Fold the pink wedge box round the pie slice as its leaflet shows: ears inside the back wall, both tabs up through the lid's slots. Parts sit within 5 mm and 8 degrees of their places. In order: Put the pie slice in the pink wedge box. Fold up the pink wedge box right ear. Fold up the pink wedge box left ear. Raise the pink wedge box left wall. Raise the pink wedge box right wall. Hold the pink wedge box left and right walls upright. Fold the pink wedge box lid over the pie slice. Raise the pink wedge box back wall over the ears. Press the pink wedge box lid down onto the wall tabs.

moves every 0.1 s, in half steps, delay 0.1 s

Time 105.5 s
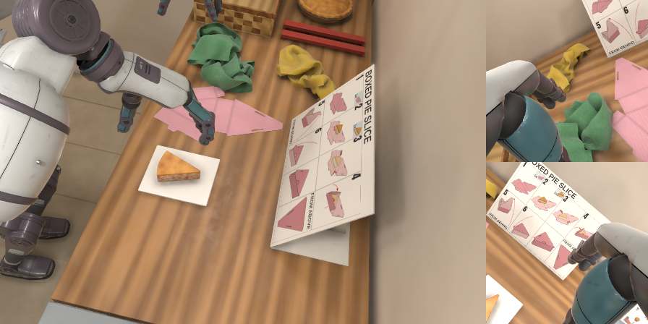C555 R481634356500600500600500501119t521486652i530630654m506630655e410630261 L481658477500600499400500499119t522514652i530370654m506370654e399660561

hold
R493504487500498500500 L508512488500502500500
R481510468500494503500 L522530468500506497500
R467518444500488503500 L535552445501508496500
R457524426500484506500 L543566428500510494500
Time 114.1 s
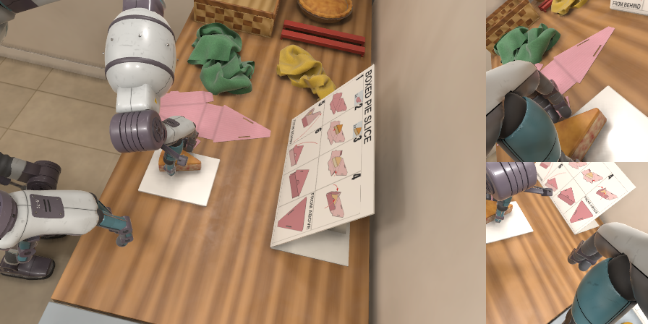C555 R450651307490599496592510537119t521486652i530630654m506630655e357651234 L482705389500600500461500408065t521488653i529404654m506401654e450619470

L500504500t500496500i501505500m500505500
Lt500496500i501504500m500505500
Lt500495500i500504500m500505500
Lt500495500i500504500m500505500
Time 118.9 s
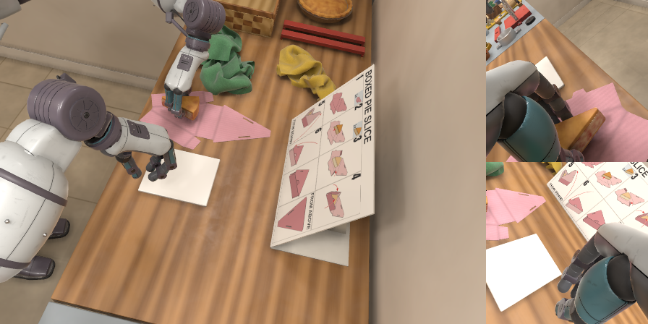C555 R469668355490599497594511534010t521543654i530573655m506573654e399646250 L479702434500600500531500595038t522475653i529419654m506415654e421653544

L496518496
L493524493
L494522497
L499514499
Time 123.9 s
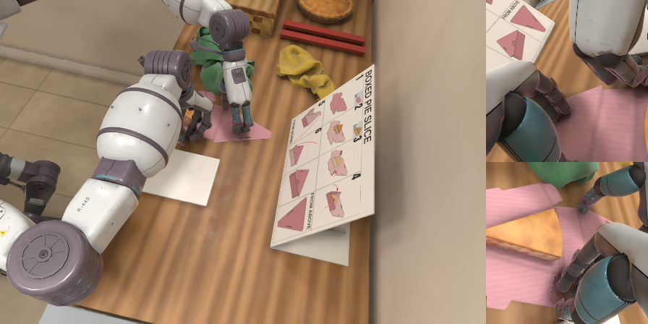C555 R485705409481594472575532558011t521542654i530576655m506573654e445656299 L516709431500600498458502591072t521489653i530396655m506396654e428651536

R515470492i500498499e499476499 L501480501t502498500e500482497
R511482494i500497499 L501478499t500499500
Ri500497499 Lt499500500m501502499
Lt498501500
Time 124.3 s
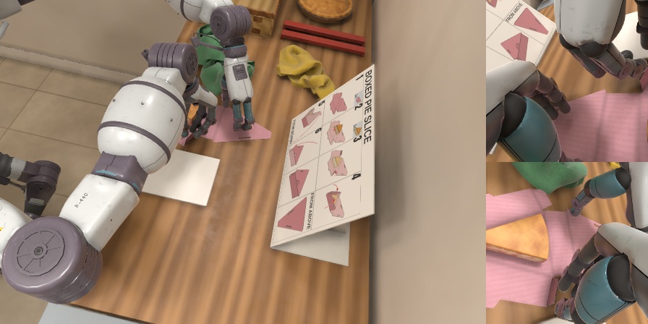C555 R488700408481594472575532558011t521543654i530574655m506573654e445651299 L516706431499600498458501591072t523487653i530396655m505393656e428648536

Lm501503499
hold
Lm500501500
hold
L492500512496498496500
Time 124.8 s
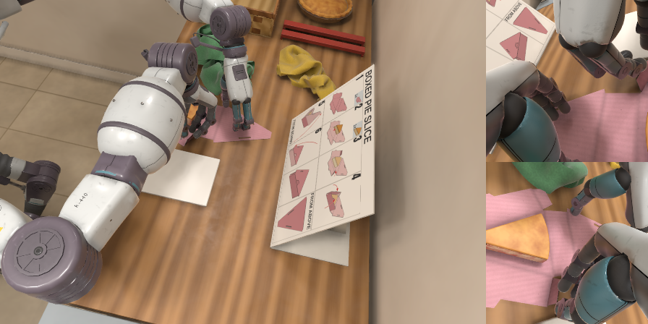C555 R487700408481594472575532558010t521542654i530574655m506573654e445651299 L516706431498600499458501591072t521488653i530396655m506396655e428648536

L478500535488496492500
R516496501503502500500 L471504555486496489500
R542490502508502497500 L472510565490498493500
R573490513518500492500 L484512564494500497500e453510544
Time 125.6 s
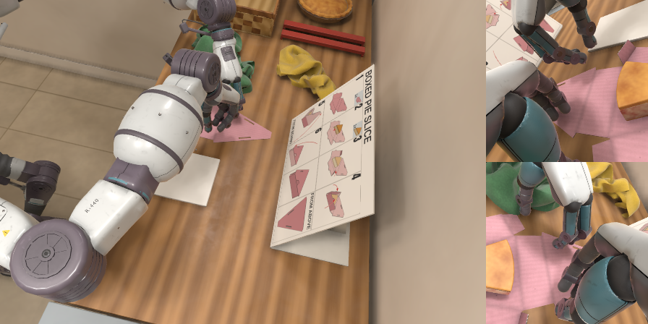C555 R506699415488599489575516564010t521543654i530574655m506573654e446657301 L511708450505599490457511589072t521488653i530396655m506396655e413654551

R539542526517496491500 L505498521
R513544507
R501522501
R499506501503500497500 L499500499
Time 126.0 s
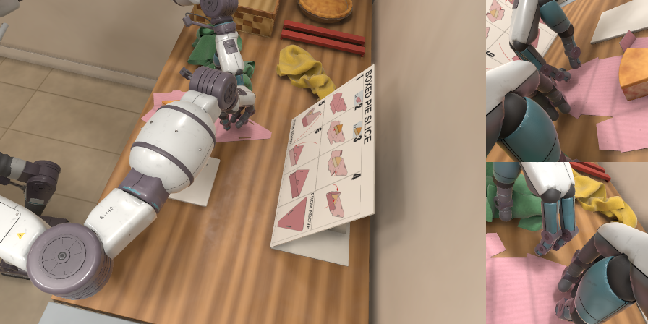C555 R516706422494600502573503568010t521543654i530574655m506573654e447666303 L512708456505599490457511589072t521488653i530396655m506396655e411654553

R499502501501500499500
hold
hold
L496498499513498504500t500498500i500502500m500502500
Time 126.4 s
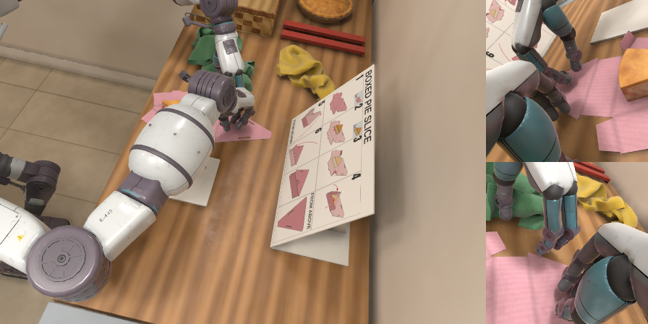C555 R516707423495600503573502568010t521543654i530574655m506573654e447667303 L512707456505599490456511589072t521488653i530396655m506396655e411654553

L490494499524496506500t500494500i500505500m500505500
R500506500 L489490498531496508500t500491500i500509500m500509500
R499514499 L489490500531496508500t500489500i500510500m500511500
R500520500 L489492500531496508500t500489500i500511500m500511500e527456471
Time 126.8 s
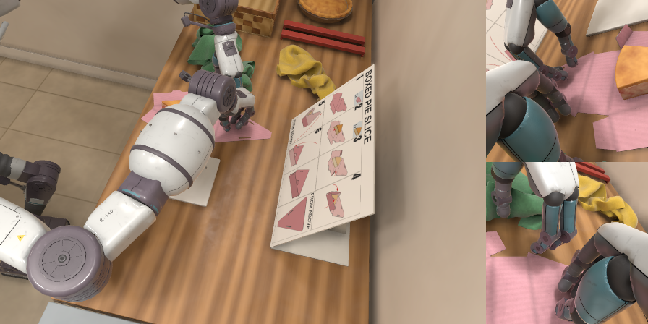C555 R516707423495600503573502568010t521543654i530574655m506573654e447667303 L511707456502600501455500589065t521485653i530399655m506399655e414649550

R501520499 L487494502531496508500t500490500i500511500m500511500e525452471
R501518499 L487492499531496508500t500491500i500511500m500511500
R500522500m500501501 L489492500529496508500t500491500i500511500m500511500
R500524500 L494504500520498505500t500491500i500511500m500511500
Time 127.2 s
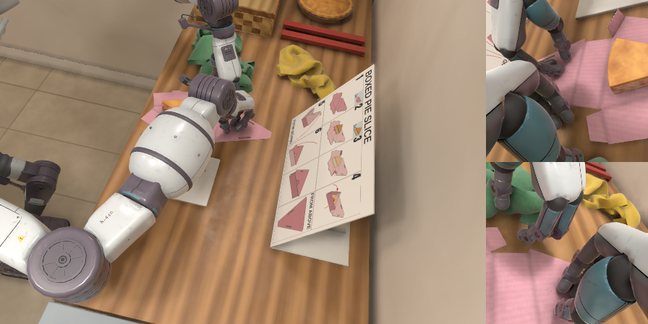C555 R516709423495600503573502568010t521543654i530573655m506572654e446668302 L507705457496597525453476585036t522471653i530415655m506415655e419641545

L500516500t500490500i500505500m500506500
Rm500501501 L501524501t500501500i500501500m500501500
Rt500500499 L501522501t500494498i500506498m500504498
Rm500502501 Lt499500500i500502500m500501500
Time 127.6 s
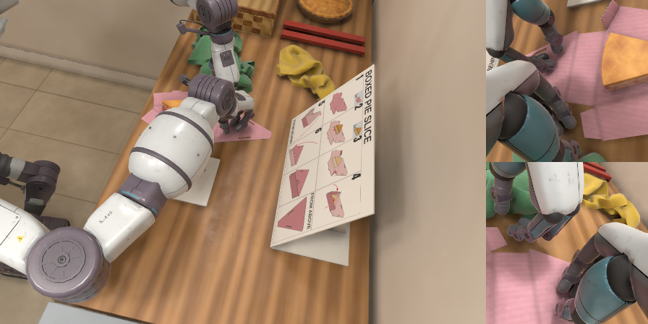C555 R516709423495600503573502568010t521543654i530573655m506572654e446668303 L506707457493594533453468582017t522462653i530423655m506424655e421639542

L503506500t500496500
Rm499503502
Rt501503500i500499500m500501501 Lt501493499i500505499m500503499
Rt501507499i500496499m500499500 Lt501486496i499510497m500506498
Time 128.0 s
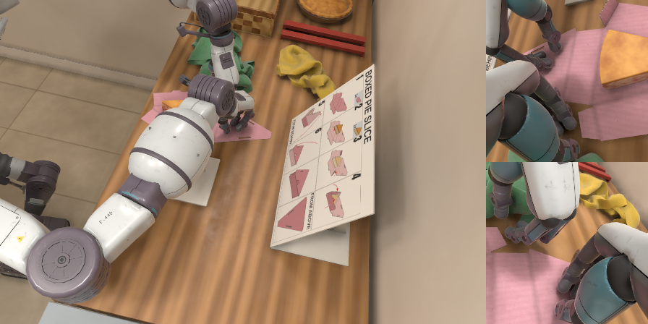C555 R516710423496600503573501568010t521542653i530573654m506572654e446668302 L506708457493594533453468582013t521460653i530426655m506425655e421640542

Rt501511497i500494498m500498499 Lt500500501i500499500m499500500
Ri500494498 L504504501
Rt501508498i500498499m500499500 L507506501t499508502m500496501
Rt501506499
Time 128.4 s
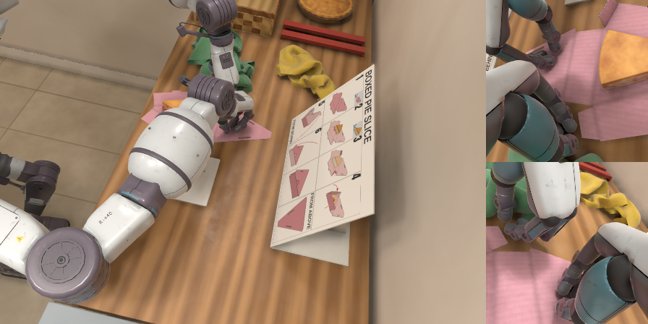C555 R515710422495600502573502568004t521545652i530568653m506571653e446668302 L506708457493594533453468582007t522455653i530428654m505427654e421640542

Rt501504499 Lt500501500
Ri500501501
Rt500502500i500502501m500502501
Rt500501500i500502501 L501504501i500498501
L497504500
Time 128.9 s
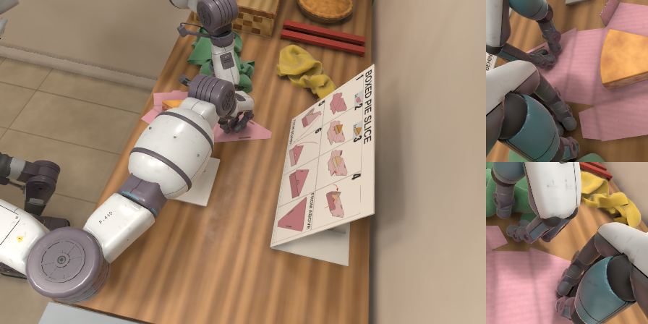C555 R516710422495600502573502568003t522546652i530568653m506570653e446668302 L506708457493594533453468582012t521458653i530427654m506425654e422640542

Rt500500501i500502501 L494504500
Rt500499501i500503501m500503502 L494506500i500498501
L494504500
L497498500
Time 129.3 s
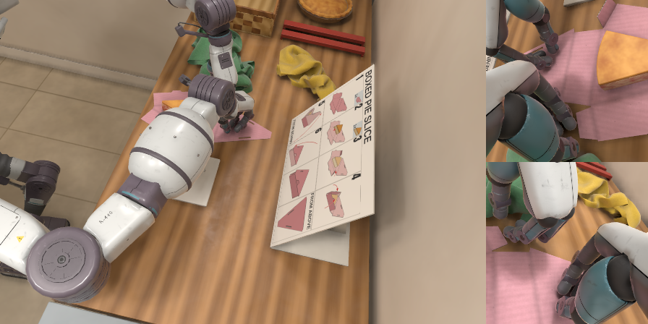C555 R516710422495600502573502568004t521546653i530570654m506570653e446668303 L505708457493594533452468582012t521458653i530426655m506425654e421640542

L497492500
Rt500498500 L496486499i500499500
L491484497i500501499
Ri500502500e499512499 L489486498e494486503
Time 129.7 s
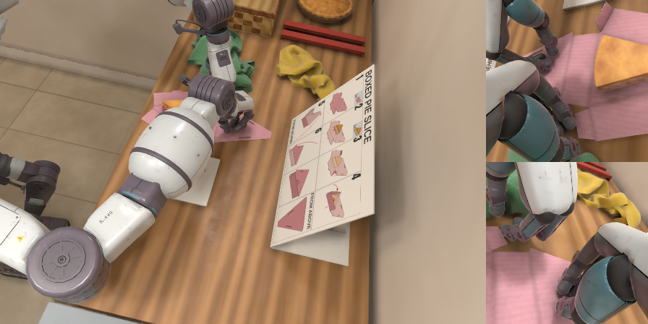C555 R516710422495600503573502568004t521545653i530570654m506570653e446668303 L503706457493594533453468582013t521458653i530425655m506425654e420640543

Ri500503501 L486490498
L483492498
Rt500501500i500500501m500501501 L480498498
L480504498
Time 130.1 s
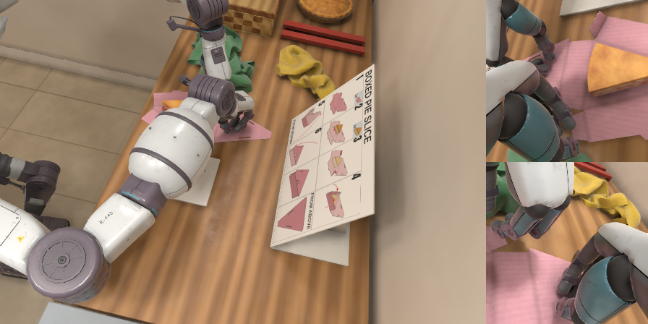C555 R516710423495600503573502568005t521545652i530570654m506570653e446668303 L499703456494594533453468582012t521458653i530426654m506425654e418638544

Ri500501500m500503501 L481510496
Rt500501500i500502500 L484514496
Rt500500501 L486518498
Ri500502501 L489520498
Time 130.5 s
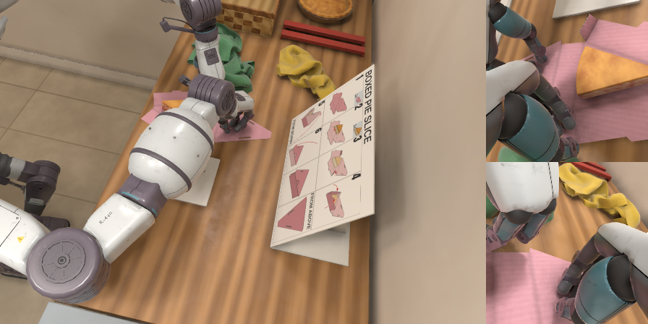C555 R516710423495600503573501568005t521545652i530570654m506570653e446669302 L496704456494594533453468582012t521458653i530426654m506425654e417638546

L499500501497500500500
Rt500499500 L513468504496500499500e494488503
L506454508481504493500e467498526
L481468512460508484500e424528566
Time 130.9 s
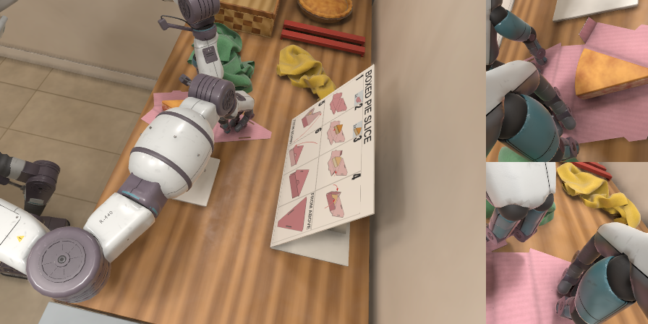C555 R516710423495600503573502568005t521545653i530570654m506571653e446668303 L495702456495595531452470583012t521458653i530426654m506425654e416638547

Rt500499500 L457492520444512478500e385564595
L451492523437512474500e368572593
L451514517441512478500e381576574
L462534508451510482500e400562554
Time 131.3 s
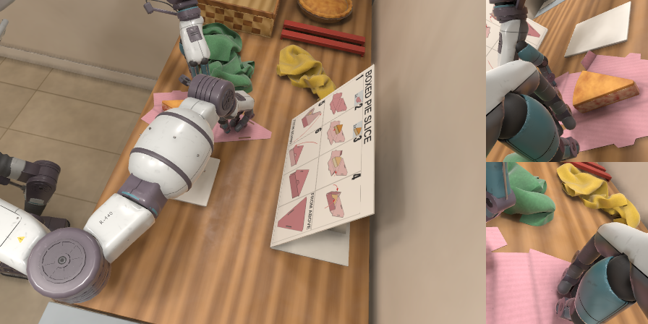C555 R516710423496600503573501568006t521544653i529570654m506571653e447669302 L487699457512599494458510590012t521458653i530426654m506425654e396647562

L477552501466506487500
L493556499481502493500
Rt500501500 L500548497
hold
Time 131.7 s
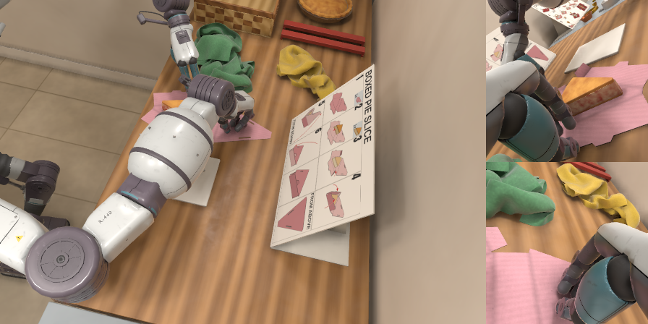C555 R516710423496600503573501568006t521544652i529570654m506571653e446668302 L483708457519595475463531588012t521458653i530426654m506425654e383657569

L503510500
Lt500502500
hold
Rt500500501 L506494500501500501500
L513466498507498504500t500503501
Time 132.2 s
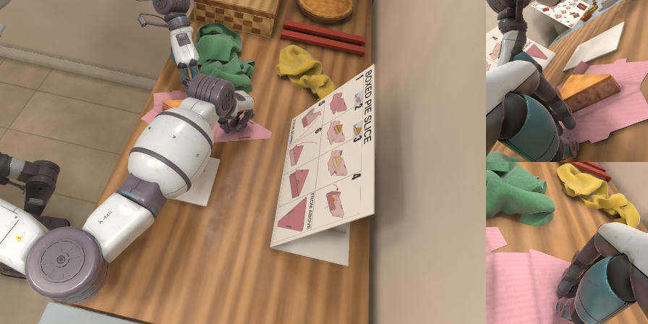C555 R516710423496600503573501568006t521545653i529570654m506571653e446668302 L483708457519595475463531588011t521457652i530426654m506425654e382658569

Rt500499500 L532452498519496509500
L561464497539492517500t500500501
Re499508499 L583484496554490524500t500499500e628432425
L593490494562488525500e643418404
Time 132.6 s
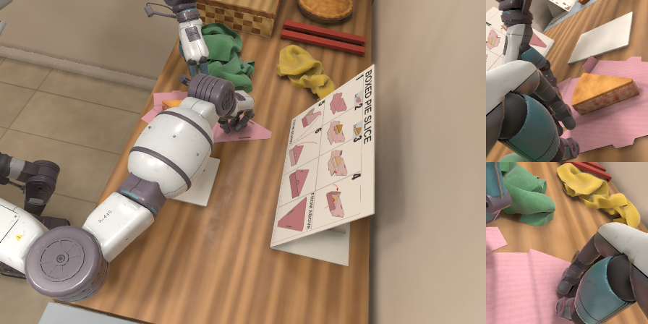C555 R516710423496600503573501568006t521544653i529570654m506571653e446668303 L491701457511599492458512590013t521459654i530426654m506425654e392653565

L585500495559488522500
Rt500501500 L569520497550490520500
Rt500502500i500501500 L547538500536492514500
Rm500501501 L521550501519496507500
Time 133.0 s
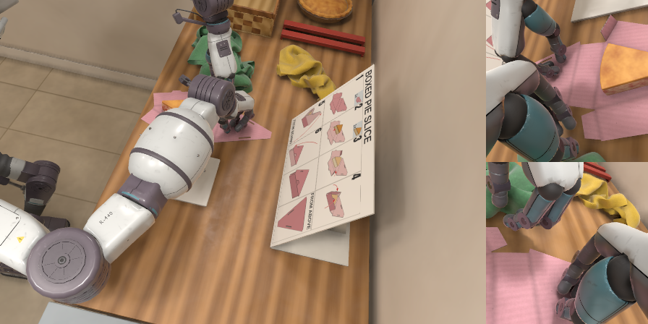C555 R516710423496600503573501568006t521544652i529570654m506571653e446668303 L505703458494596528453472584012t521458653i530426654m506425654e417640546

L504544501
hold
Rt500501500
hold
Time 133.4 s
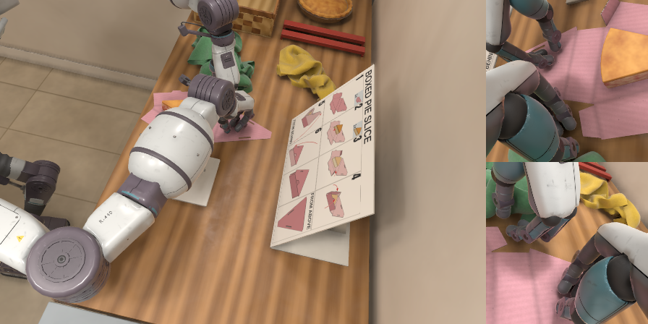C555 R516710423496600503573501568006t521545653i530571654m506571653e446668302 L506708458493594533452468582012t521458653i530427654m506425654e422641542

Rt501500500i500501500m500501501 Li500498501
L500506500
Rt500499500 L494504497
Rt500501500 L490504496
Rt500503500i500499500 L490504496i500497501
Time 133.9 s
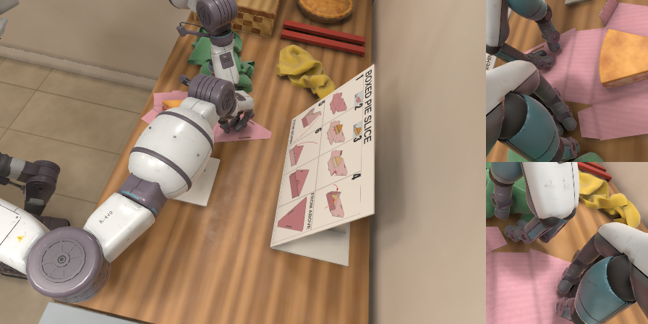C555 R516710423496600503573501568006t521544652i530571654m506571653e446668303 L505708458493594533452468582012t521458653i530427654m506425654e421641542

Rt501504500i500498500m500500501 L493502499e497490503
Rt501504499 L496498499i501497501
Rt500503499i500499500 L497492500
Rt500501499i500501500m500501500 L496488499
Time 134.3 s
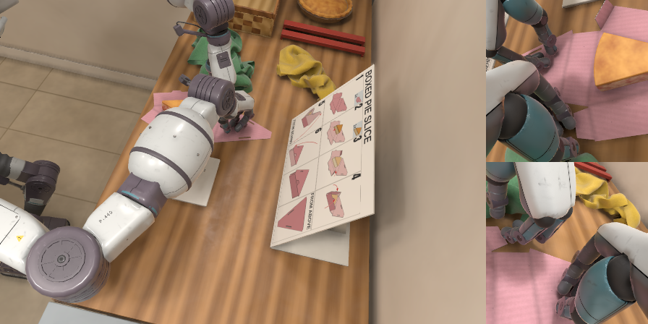C555 R516710423496600503573502568005t521545653i529569654m506571653e446668303 L504708457493594533452468582013t521458653i530424655m506425654e420640543

Rt500501500m500501501 L491486497
Rt500501500i500502500 L487486496
L483490495i500501500
L480494495i500501499
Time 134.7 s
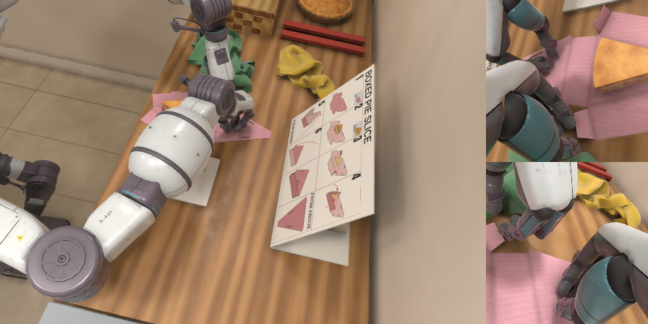C555 R516710423495600503573502568006t521544653i530571654m506571653e446668303 L502704457493594533452468582013t521458653i530424655m506425654e419639544

L479502496i500501499
L480508498
L480516498
L482522499
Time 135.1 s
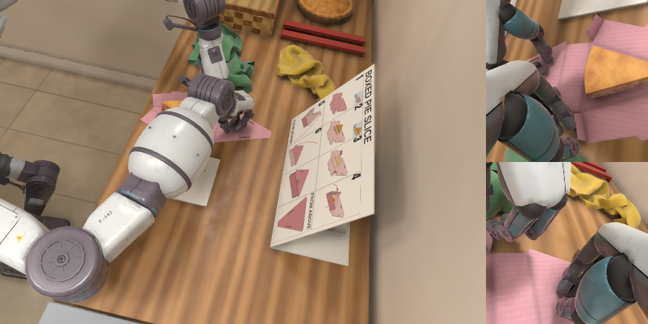C555 R516710423496600503573501568006t521545653i530571654m506571653e446668303 L497703456493594533452468582011t521458653i530427654m506425654e418638545

L487520499i501498501
L490516499
L497500500499500499500
L510468504496502499500e492488506
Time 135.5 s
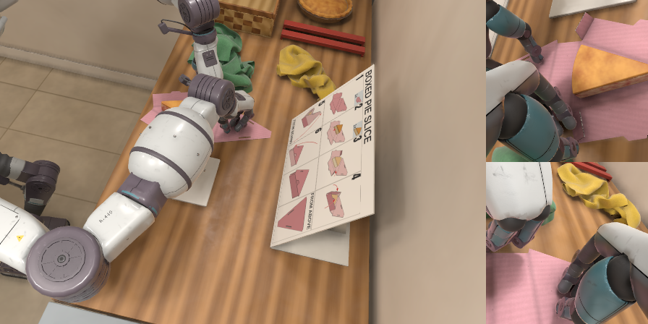C555 R516710423495600503573502568007t521544653i530571654m506571653e446668303 L494706456493594533452468582012t521458653i530425655m506425654e416640547

Rt501500500e497510497 L504454507481504493500e465496528
L481468512460508484500i499501500e423526567
Ri500501501 L455494518444512478500e385564593
Rt500501500i500500501 L450494521437512474500e370572592
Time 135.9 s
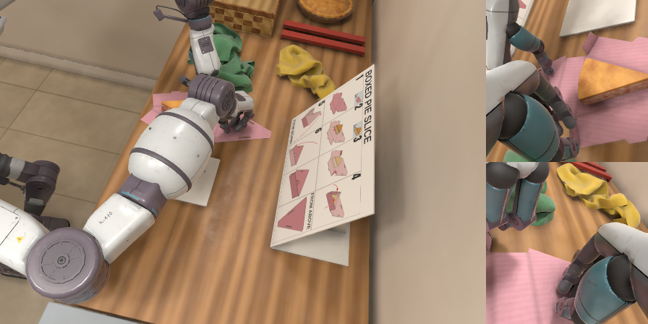C555 R516710423495600503573501568006t522545653i530571654m506571653e446668303 L492699456502599516454487588013t521458653i530425655m506425654e409641553

Rt500503500i500499500 L452512518441510478500e379566573
Rt500503500 L462534508451510482500
Rt500501500i500501500 L477550504466506487500
L490558499
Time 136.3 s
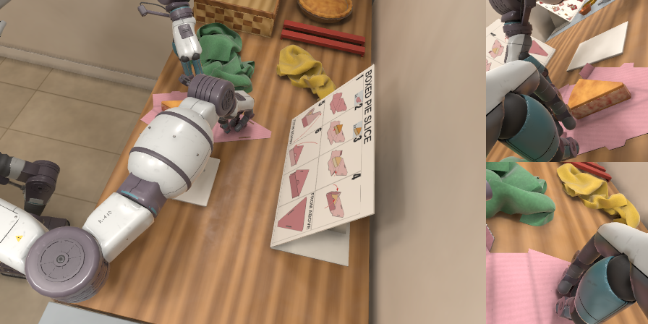C555 R516710423496600503573501568005t522545653i529570654m506571654e446668302 L484702457517596479462526589012t521458653i530426655m506425654e386653568

Rt500499500 L501546499
hold
Rm500502501 L503510500
Ri500501500
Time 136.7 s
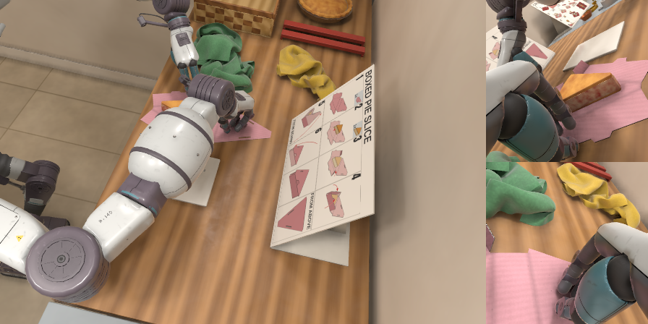C555 R516710423496600503573501568006t522545653i529571654m506571653e446668303 L483708457519595475462530588011t521457653i530426655m506425654e382658569

Lt500502501
L503508491t501503501
L504506479499498501500
L505506474t501503501
L505506480
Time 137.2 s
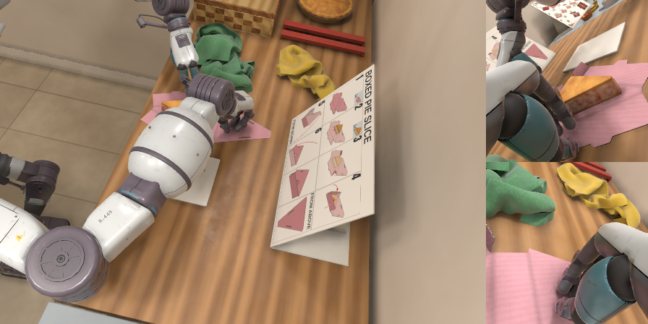C555 R516710423496600503573502568006t522545653i529571654m506571653e446668303 L483708455519595475462530587012t521458653i530426655m506425654e384658569

L504504487t502501500
L504500490
L504490490t503497499
L504478490499500499500t503494499
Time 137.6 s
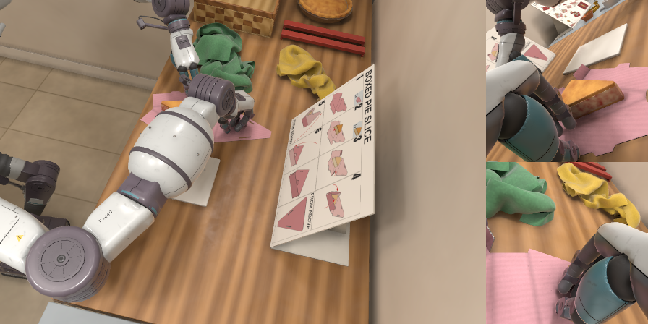C555 R516710423495600502573502568006t522545653i529571654m506571653e446668303 L484707453518595475461530587019t520465654i530426655m506425654e385658568

Rt500501500 L505468486t504492498e504484498
L505468480t503490498
L508470471t503488497
L509478467t502487497
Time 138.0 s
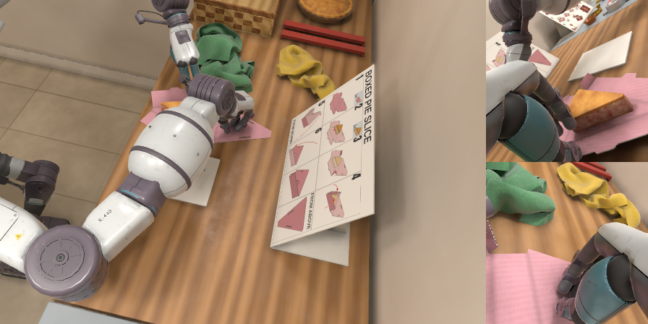C555 R516710423495600502573502568006t521545653i529571654m506571653e446667303 L484701450519595475462531587019t522465654i530426655m506425654e387655567

L510484463t502486497
L510494460t501486497
Rt501500500 L510504463
L510504469
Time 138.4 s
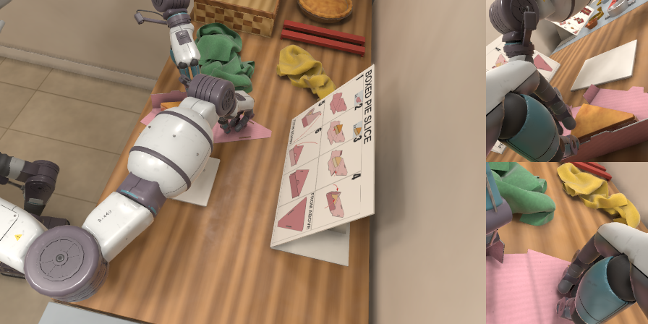C555 R516710423495600503573502568006t521545653i529572654m506571653e446667303 L485697443519595475462530587007t523453652i530426655m506425654e392653565

L506502479t499499500e518494490
Rt501501500m500501501 Lt499501500e507490496
Rt501502500i500499500 Lt499500500
Rt501503500 Lt500501500
